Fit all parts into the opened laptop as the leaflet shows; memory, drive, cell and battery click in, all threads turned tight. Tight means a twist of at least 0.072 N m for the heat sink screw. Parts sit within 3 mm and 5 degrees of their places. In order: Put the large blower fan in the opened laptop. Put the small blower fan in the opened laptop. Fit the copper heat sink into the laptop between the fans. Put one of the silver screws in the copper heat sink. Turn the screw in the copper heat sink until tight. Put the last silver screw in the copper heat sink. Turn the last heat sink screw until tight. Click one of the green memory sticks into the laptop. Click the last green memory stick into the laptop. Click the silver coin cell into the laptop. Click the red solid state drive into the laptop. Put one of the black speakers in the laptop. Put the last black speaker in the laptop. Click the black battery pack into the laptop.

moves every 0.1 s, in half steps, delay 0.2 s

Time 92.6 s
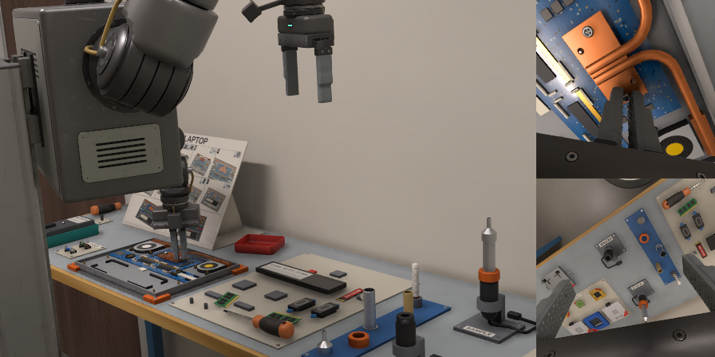C513 R512542580500600500461500592110e507440522 L434656730500600500599500489007e396537729

L502500501500608500507
L502500501500574500500
L502500501500526500500
L502500501500464500500
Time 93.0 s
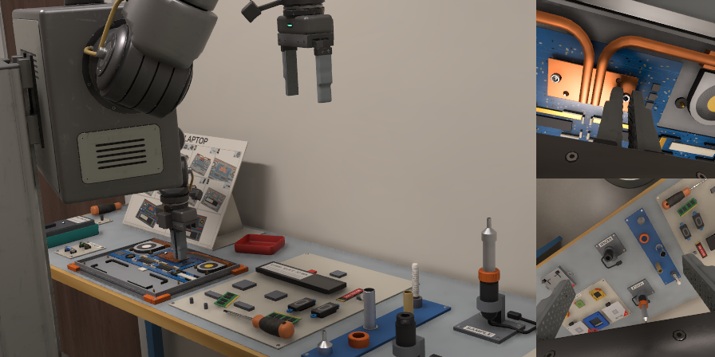C513 R512542580500600500461500592110e507440522 L434656730500600500562500421007e398536730

L498500499500414500500
L498500499500388500500
L498500499500382500500
L500500500500380500500
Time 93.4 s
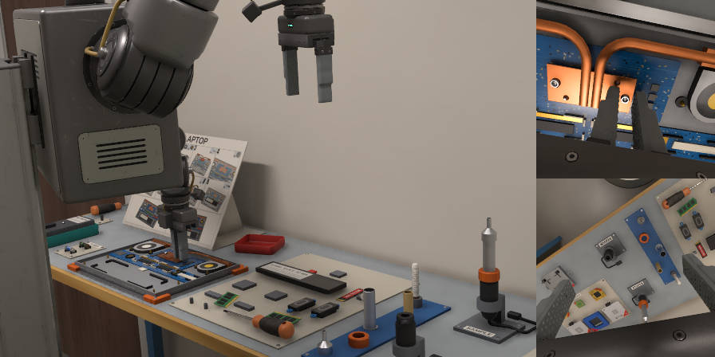C513 R512542580500600500461500592110e507440522 L434656730500600500572500431014e397537730

L500500500500380500500e498504499
L500500500500382500500
L501498498500388500493
L498500499500426500500
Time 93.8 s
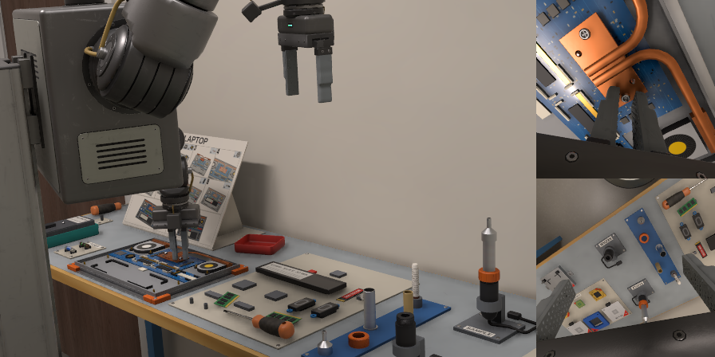C513 R512542580500600500461500592110e507440522 L434657730500600500600500505014e396538729

L500500500500478500500
L500500500500542500500
L500500500500588500500
L500500500500612500497e510492503
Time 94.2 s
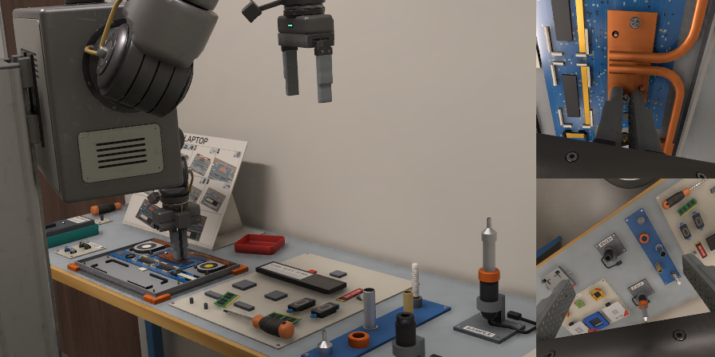C513 R512542580500600500461500592110e507440522 L434656730501600500585500553008e395538729

L500500500500616500500
L500500500500616500500
L500500500500616500500
L500500500500616500500
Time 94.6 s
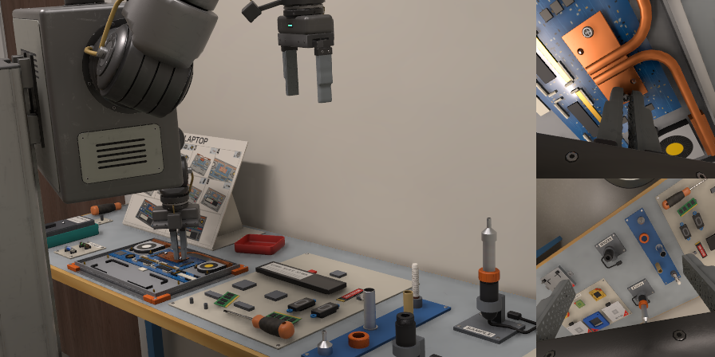C513 R512542580500600500461500592110e507440522 L434656730500600500599500489007e396537729

L500500500501610498507
L500500500501574498500
L500500500500526500500
L500500500500464500500
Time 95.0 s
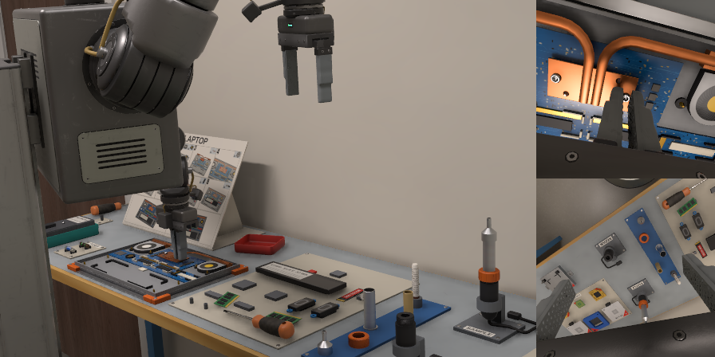C513 R512542580500600500461500592110e507440522 L434656730500600500562500421008e397537730

L500500500500414500500e500500500
L500500500500388500500
L501498498500382500500
L500500500500382500500
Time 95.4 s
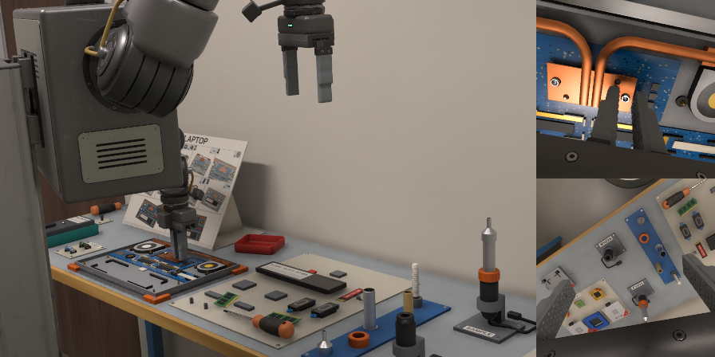C513 R512542580500600500461500592110e507440522 L434657730500600500572500431014e397537730

L500500500500380500500
L500500500499380502500
L500498500499388502500e500500500
L500500500500426500500
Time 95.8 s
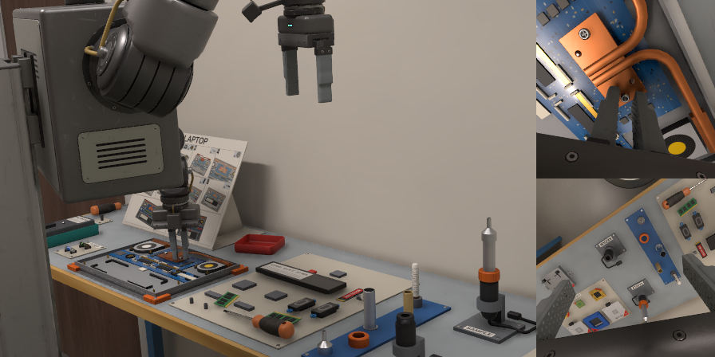C513 R512542580500600500461500592110e507440522 L434657730500600500600500505014e396538729

hold
L501500498500494500500
hold
hold
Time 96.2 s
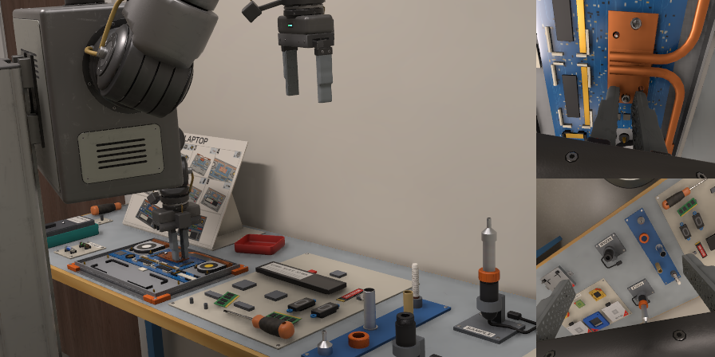C513 R512542580500600500461500592110e507440522 L434657730500600500584500555014e395538729

hold
L500498500500504500493
L500498500500512500500
L500500500500548500500
L500500500500586500500
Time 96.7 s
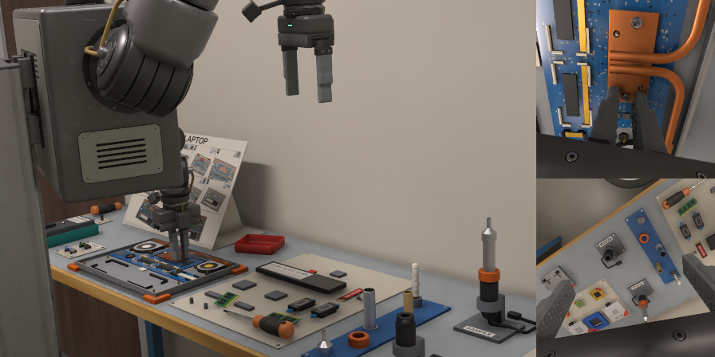C513 R512542580500600500461500592110e507440522 L434656730500600500584500555014e396538729

L500500500501610498500
L500500500501616498497
L500500500500616500500e506492502
L500500500500616500500
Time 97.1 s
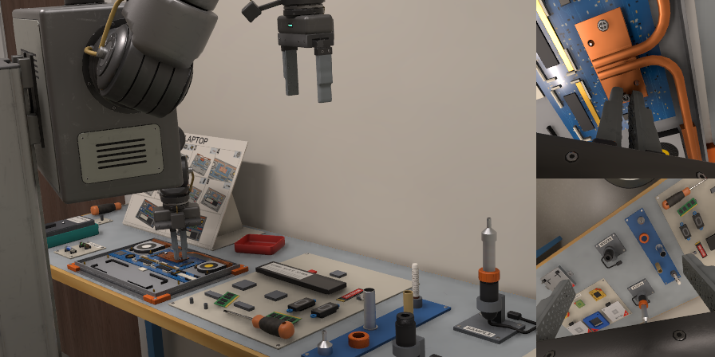C513 R512542580500600500461500592110e507440522 L434656730500600500600500508008e396538729

L500500500500616500500
L500500500500610500506
L500500500500574500500
L500500500500528500500
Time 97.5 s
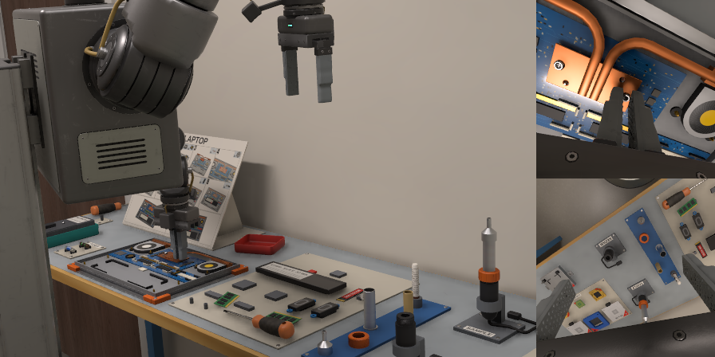C513 R512542580500600500461500592110e507440522 L434656730500600500576500435008e397537730

L501500498500464500500e504498501
L501500498500414500500
L500500500500388500500
L497500500500382500500
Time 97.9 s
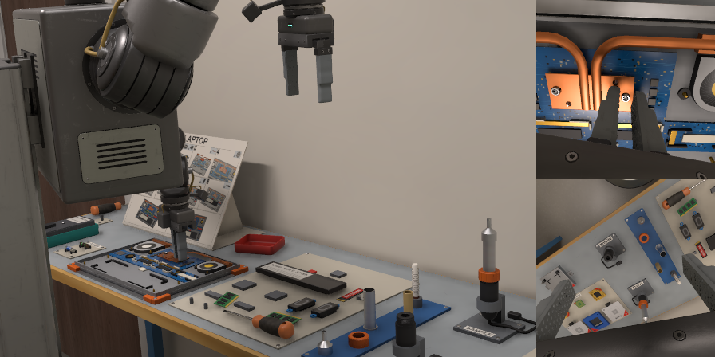C513 R512542580500600500461500592110e507440522 L434656730500600500558500419014e397537730

L500500500500380500500
L500500500500380500500
L500500500500380500500e500500500
L500498500500388500494
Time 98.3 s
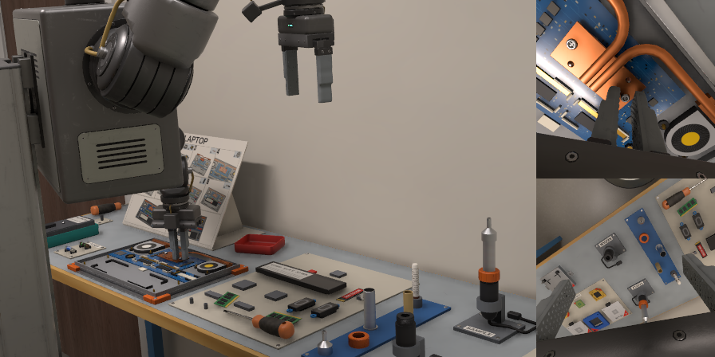C513 R512542580500600500461500592110e507440522 L434657730500600500599500484014e396538729

L503498500500428500500
L498500499500480500500
L500500500500542500500
L500500500500588500497
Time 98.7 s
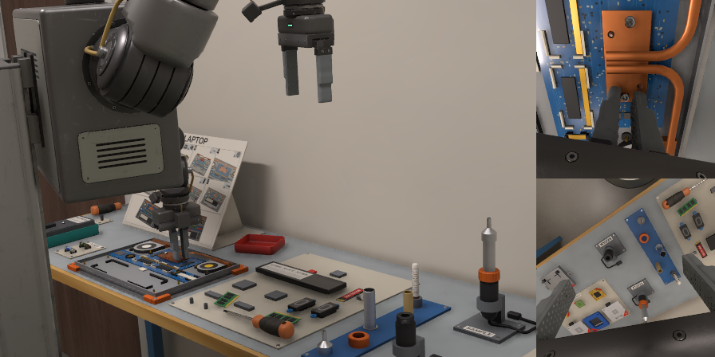C513 R512542580500600500461500592110e507440522 L434656730500600500585500552008e396538729

L500500500500610500500
L500500500500616500500
L500500500500616500500
L500500500500618500500e510490503
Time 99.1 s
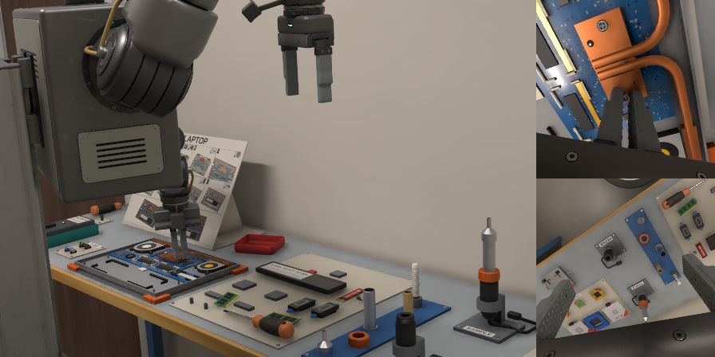C513 R512542580500600500461500592110e507440522 L434656730500600500600500508007e396538729

L500500500501616498500
L500500500501608498506
L500500500500574500500
L500500500500528500500
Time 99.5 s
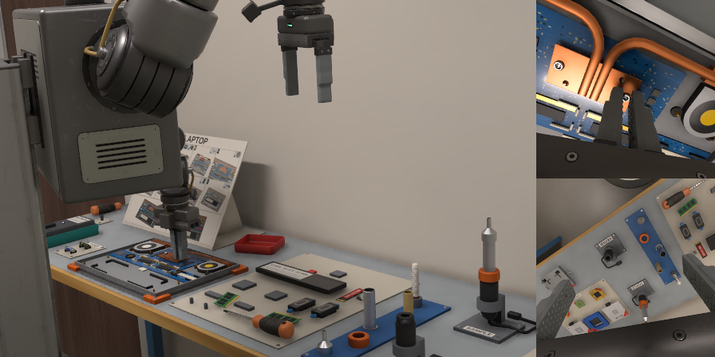C513 R512542580500600500461500592110e507440522 L434656730500600500575500434008e397536730

L500500500500464500500
L501500498500414500500
L500500500500388500500
L500498500500380500500
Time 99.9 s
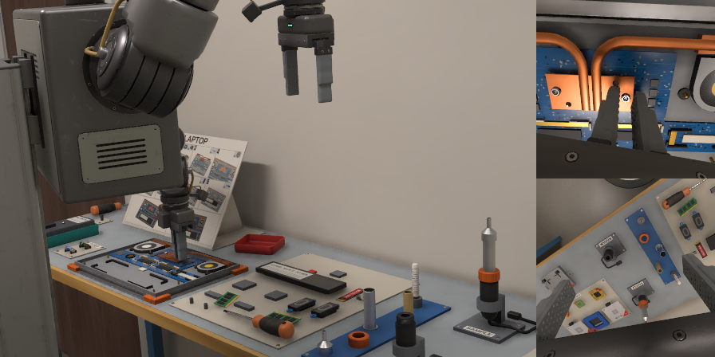C513 R512542580500600500461500592110e507440522 L434657730500600500559500419014e397536730

L500498500500380500500e496502499
L500500500500382500500
L500500500500380500500
L498500499499390502500
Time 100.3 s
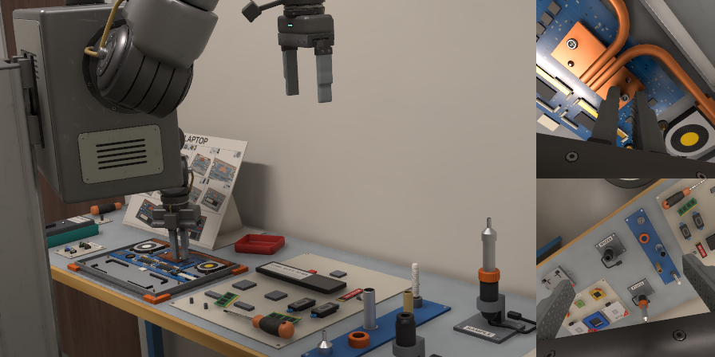C513 R512542580500600500461500592110e507440522 L434656730500600500599500485014e396537729

L498500499499426502500
hold
L501500498500494500500
hold
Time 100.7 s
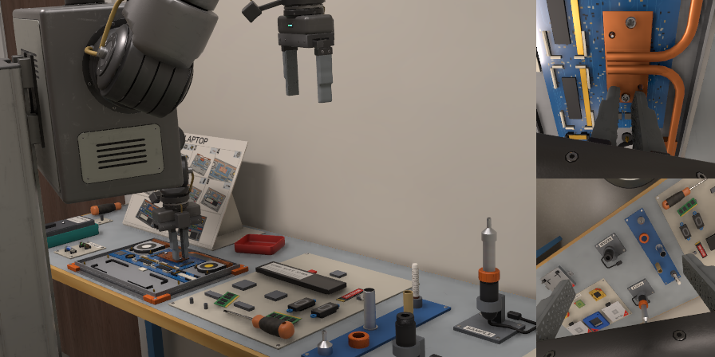C513 R512542580500600500461500592110e507440522 L434656730500600500585500553014e395538729

hold
L500500500500504500494
L500500500500512500500
L500498500500548500500
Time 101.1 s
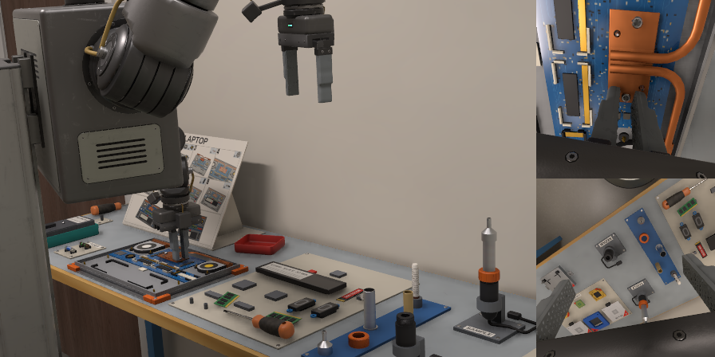C513 R512542580500600500461500592110e507440522 L434657730500600500583500555014e395539729

L500498500501586498500e506492502
L500498500501610498497
L500498500500616500500
L500498500500616500500
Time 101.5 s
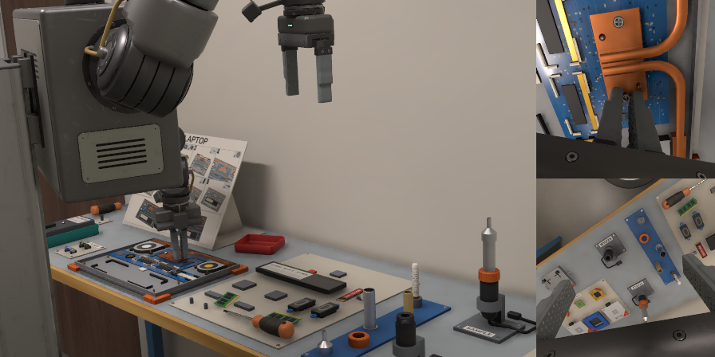C513 R512542580500600500461500592110e507440522 L434657730500600500596500528008e396538729

L500498500500616500500
L502498501501616498500
L502498501501610498506e506492502
L502498501500576500500
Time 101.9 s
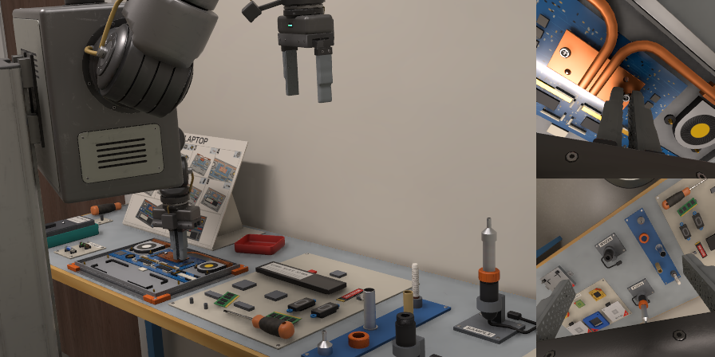C513 R512542580500600500461500592110e507440522 L434657730500600500587500451007e397537729

L502498501500528500500
L500500500500462500500
L498500499500412500500
L498500499500386500500
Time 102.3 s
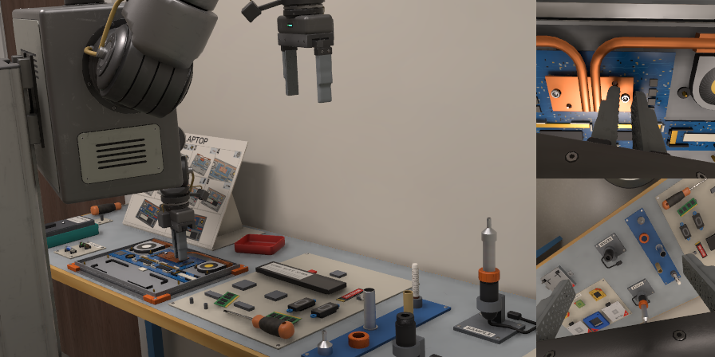C513 R512542580500600500461500592110e507440522 L434656730500600500551500414013e398536730

L500500500500382500500
L500500500500380500500e500500500
L500500500500382500500
L501498498500382500500
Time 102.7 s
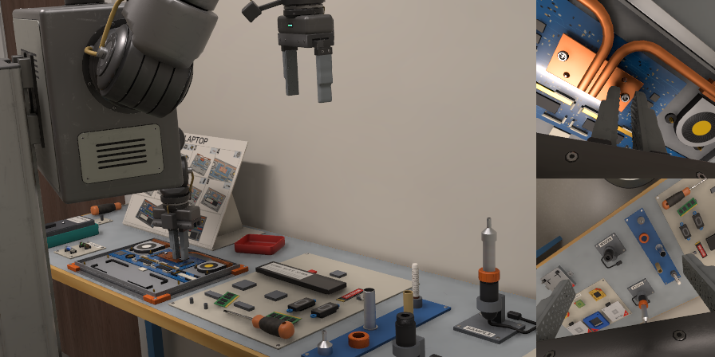C513 R512542580500600500461500592110e507440522 L434656730500600500594500465013e396537729

L498500499499388502494
L498500499500426500500
L498500499500480500500
L500500500500542500500
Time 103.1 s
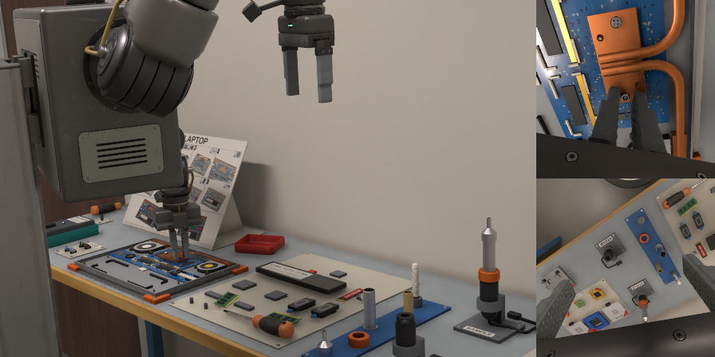C513 R512542580500600500461500592110e507440522 L434656730500600500590500543013e396538729

L500500500500588500500
L500500500500612500497
L500500500500616500500e509496502
L500500500500616500500
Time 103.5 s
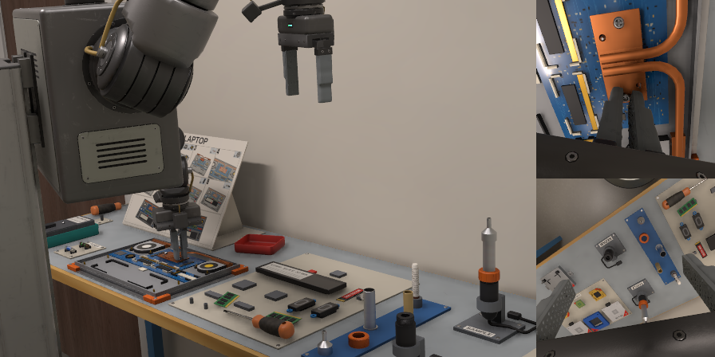C513 R512542580500600500461500592110e507440522 L434656730500600500596500528008e395538729

L500500500500616500500
L500500500501616498500
L500500500501608498507e506492502
L500500500500574500500
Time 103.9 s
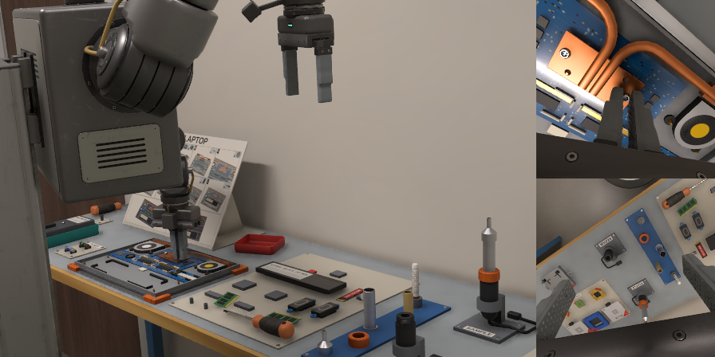C513 R512542580500600500461500592110e507440522 L434656730500600500587500450007e397537729

L500500500500528500500
L500500500500464500500
L500500500500414500500
L500498500500386500500
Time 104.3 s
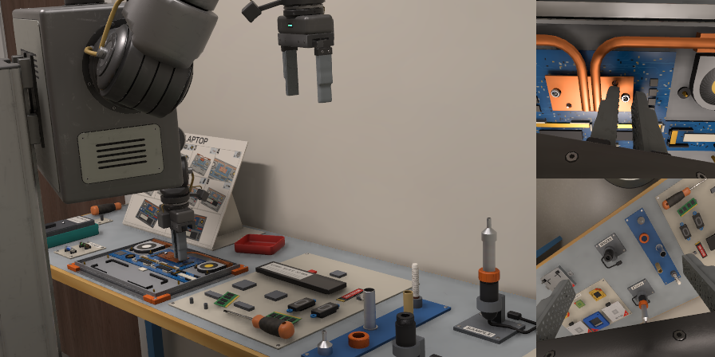C513 R512542580500600500461500592110e507440522 L434657730500600500551500414014e398536730

L498498499500382500500
L498500499500380500500
L500500500500380500500e500502500
L500500500500380500500
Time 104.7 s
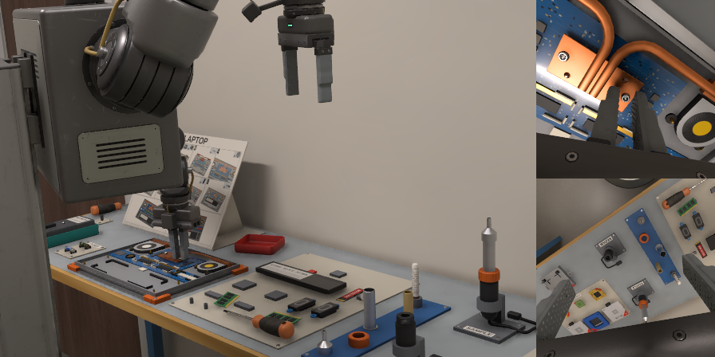C513 R512542580500600500461500592110e507440522 L434656730500600500594500465014e396537729

L501500498500388500500
L498500499499426502500
hold
hold
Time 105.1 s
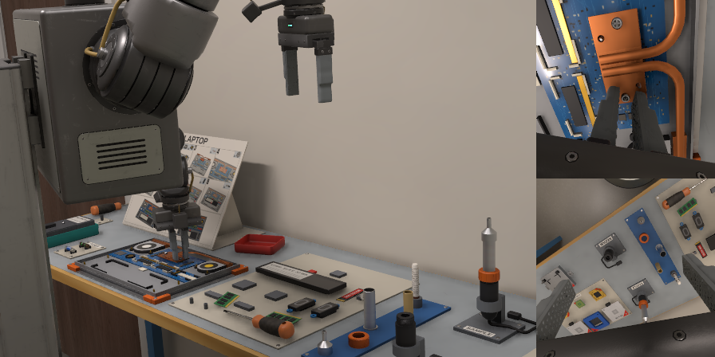C513 R512542580500600500461500592110e507440522 L434657730500600500590500543014e395538729

hold
L503500500501502498493
L501500498501512498500
L500498500500548500500
L500498500500588500500
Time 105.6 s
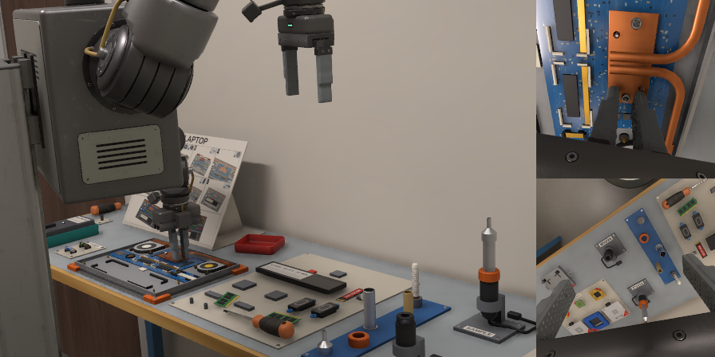C513 R512542580500600500461500592110e507440522 L434657730500600500584500555014e395538729

L500498500500610500500
L500498500500614500497e509494502
L500498500500616500500
L500498500501616498500
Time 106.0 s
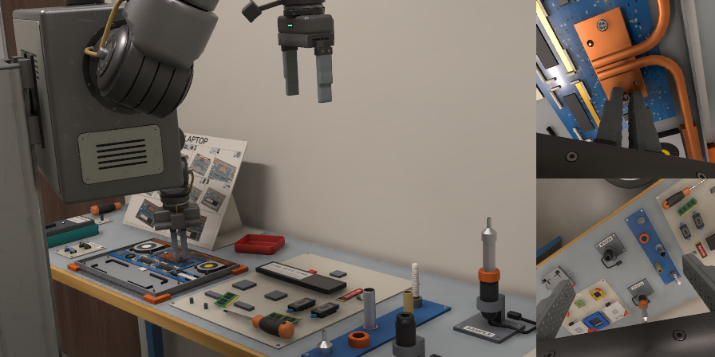C513 R512542580500600500461500592110e507440522 L434657730500600500600500508008e396538729

L500498500501618498500
L500498500500608500507e509494502
L500498500500574500500
L500498500500526500500
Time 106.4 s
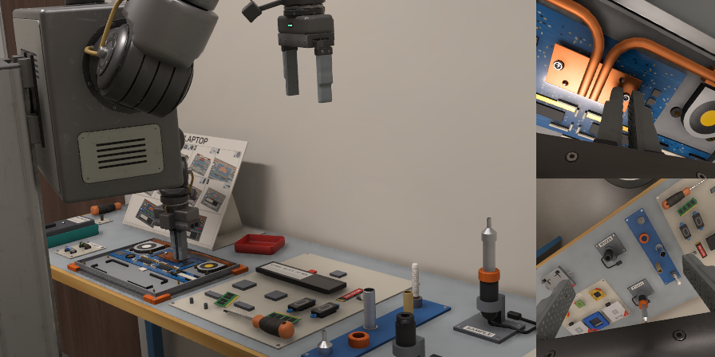C513 R512542580500600500461500592110e507440522 L434657730500600500576500435007e397537730

L498500499500464500500
L500500500500414500500
L500500500500386500500
L500500500500382500500
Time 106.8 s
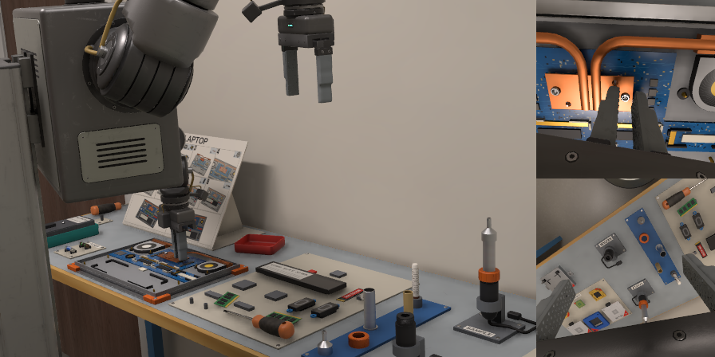C513 R512542580500600500461500592110e507440522 L434656730500600500558500419014e397536730

L500500500500382500500e500502500
L500500500500382500500
L501498498500380500500
L498500499500388500493
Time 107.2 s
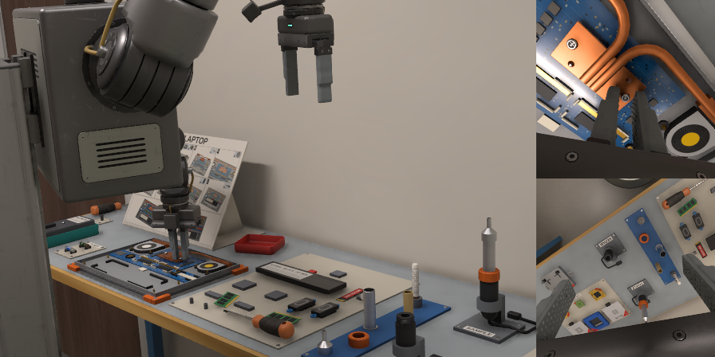C513 R512542580500600500461500592110e507440522 L434657730500600500599500485014e396537729

L498500499500428500500
L500500500500480500500
L500500500500542500500
L500500500500588500500
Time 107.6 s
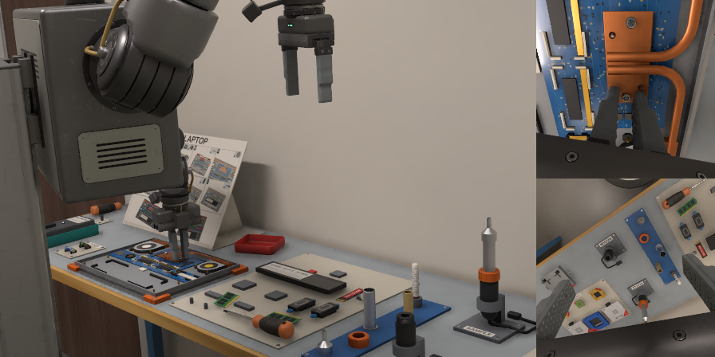C513 R512542580500600500461500592110e507440522 L434657730500600500585500552013e395538729

L500500500500610500500e509496502
L500500500500616500497
L500500500500616500500
L500500500500616500500
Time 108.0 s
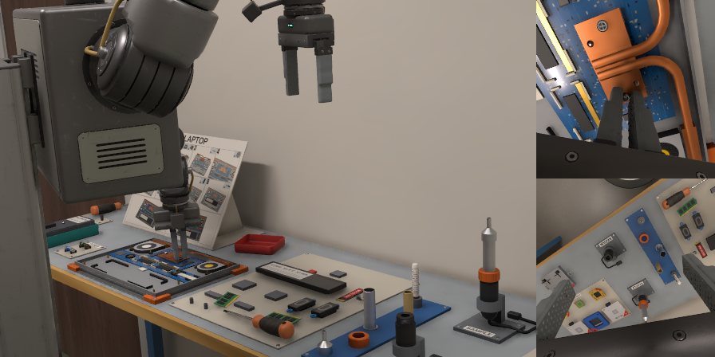C513 R512542580500600500461500592110e507440522 L434656730500600500600500508008e396538729

L500500500500616500500
L500500500500610500507e506492502
L500498500501574498500
L500498500500528500500
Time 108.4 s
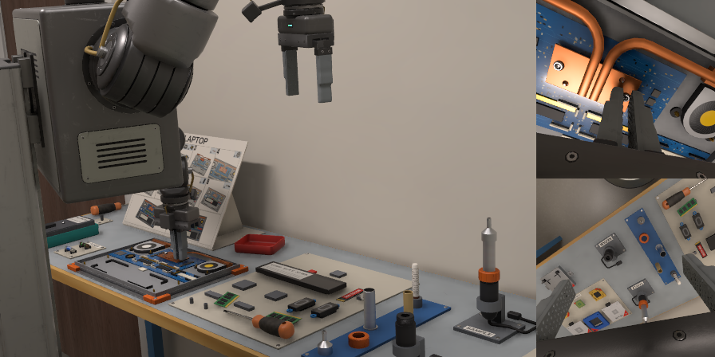C513 R512542580500600500461500592110e507440522 L434657730500600500575500434007e397537729

L500500500500464500500
L501500498500412500500
L498500499500386500500
L500500500500382500500e500500500
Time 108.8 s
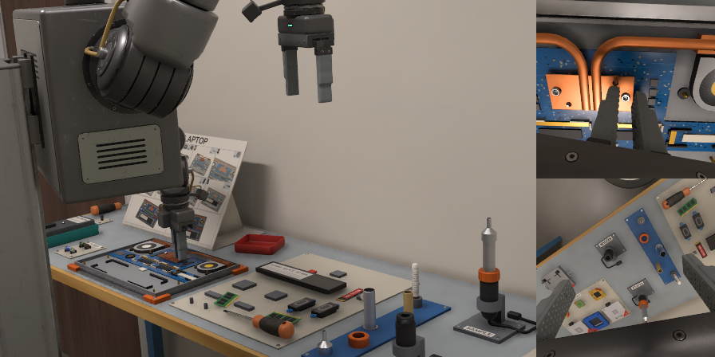C513 R512542580500600500461500592110e507440522 L434656730500600500558500419014e397537730

L500500500500382500500
L503500500500380500500
L500500500500380500500
L497500500500388500500
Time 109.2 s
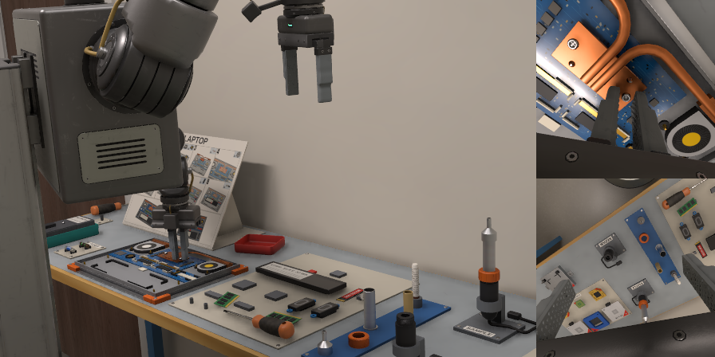C513 R512542580500600500461500592110e507440522 L434657730500600500599500484014e397537730

L498498499500428500500
L501498498500470500500
hold
hold
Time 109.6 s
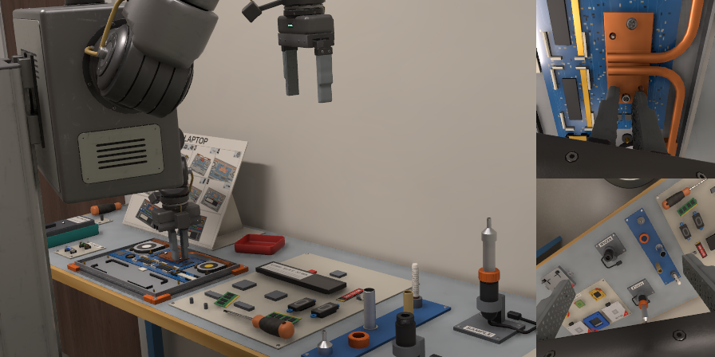C513 R512542580500600500461500592110e507440522 L434656730500600500585500553014e395538729

L500500500
L500500500500500500486
hold
hold
hold
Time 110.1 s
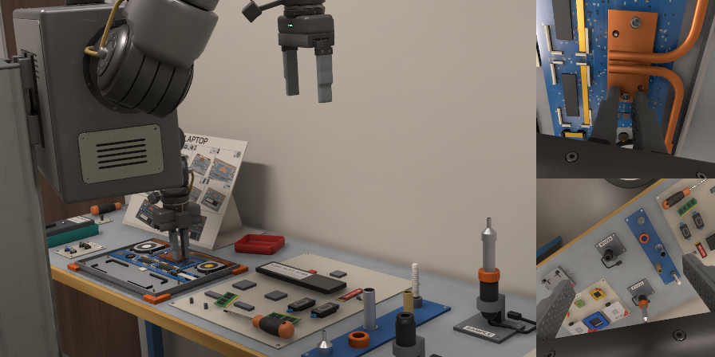C513 R512542580500600500461500592110e507440522 L434656730500600500584500555014e395538729

L500500500
hold
L500500500500508500500
L500500500500524500500
L500500500500546500500
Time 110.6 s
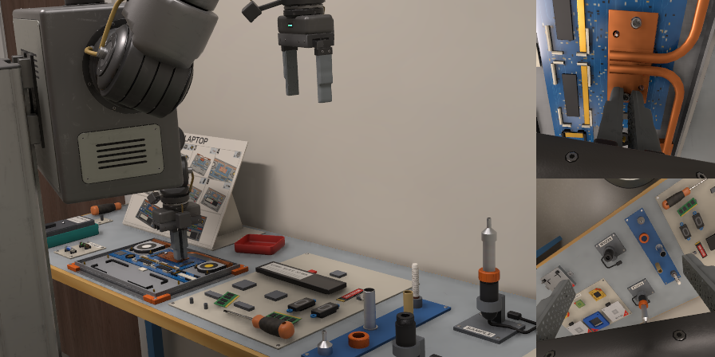C513 R512542580500600500461500592110e507440522 L434656730500600500584500555007e395538729

L500500500500564500500
L500500500500574500500
L500500500500578500500e506492502
L500500500500578500500
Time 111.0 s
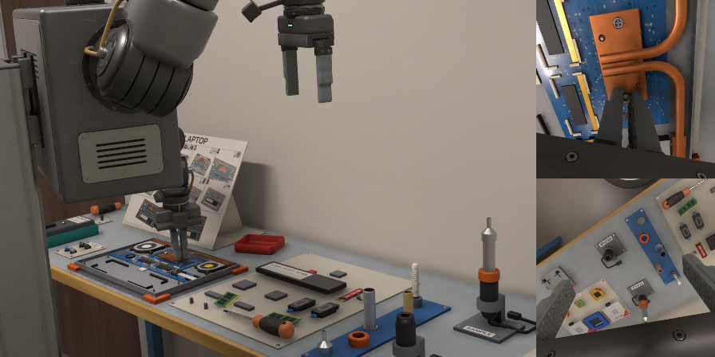C513 R512542580500600500461500592110e507440522 L434656730500600500595500530007e395538729

L500500500500576500500
L500500500500574500500
L500500500500500500500
hold
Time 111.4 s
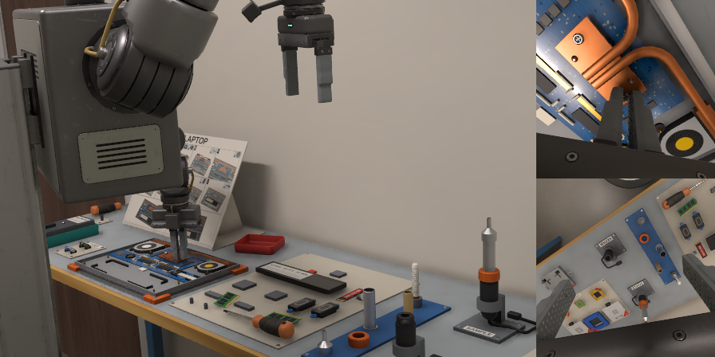C513 R512542580500600500461500592110e507440522 L434656730500600500598500478007e397537729

hold
hold
hold
L500500500500504500500
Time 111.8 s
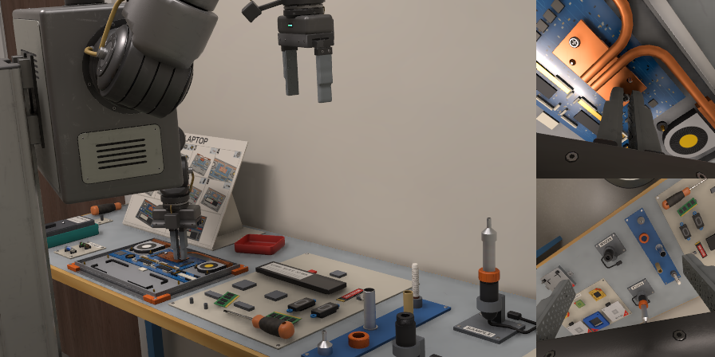C513 R512542580500600500461500592110e507440522 L434656730500600500598500478007e396538729

L500500500500522500500
L500500500500544500500
L500500500500558500500
L500500500500560500500
